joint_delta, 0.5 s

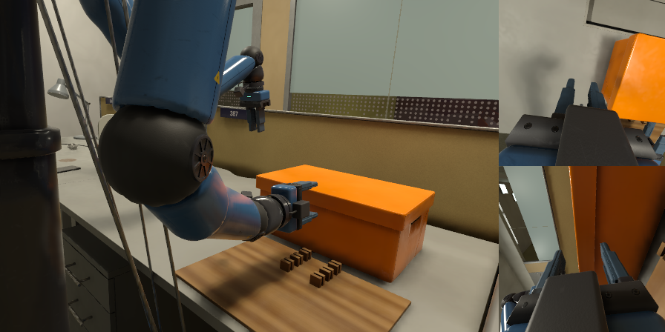R joints -23 -28 94 47 31 41, 425 -158 158, 100 2 -4, -4 -13 -99, 62. L joints -4 28 95 0 -113 4, 607 178 287, 18 -1 -98, -1 -100 1, 26. Torso joints 756. Base. Camera -203 -524 387, 73 65 -21, 68 -74 5

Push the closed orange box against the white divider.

R708422704338157303532 L500501499500500500500 B500500500
